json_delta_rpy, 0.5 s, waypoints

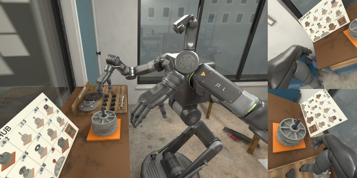R 492 -126 181, 0 4 -100, 77 63 2, 51, tips 15 14 124, 24 79 125, 6 79 125, -10 40 66, -22 39 59. L 359 364 301, 0 -1 -100, -100 0 0, 96, tips 15 12 123, 21 -106 124, 4 -106 125, -13 -107 122, -28 -104 102. Base. Camera 511 765 617, -21 -88 -43, -97 23 0

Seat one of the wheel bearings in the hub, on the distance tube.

{"right": {"position": {"x": -31.1, "y": -185.7, "z": -43.3}, "rotation": {"roll": -1.1, "pitch": 0.2, "yaw": -15.8}, "thumb": {"thumb_x": 0.0, "thumb_y": 0.1, "thumb_z": 0.0}, "index": {"index_x": 0.0, "index_y": 0.1, "index_z": 0.0}, "ring": {"ring_x": -0.1, "ring_y": 0.0, "ring_z": 0.0}, "little": {"little_x": 0.3, "little_y": -0.1, "little_z": 0.0}}, "left": {"position": {"x": -0.7, "y": -0.9, "z": 0.3}, "rotation": {"roll": 0.1, "pitch": 0.0, "yaw": 0.0}}, "base": {"forward": 0.1, "left": 0.0, "turn_left": 0.0}}
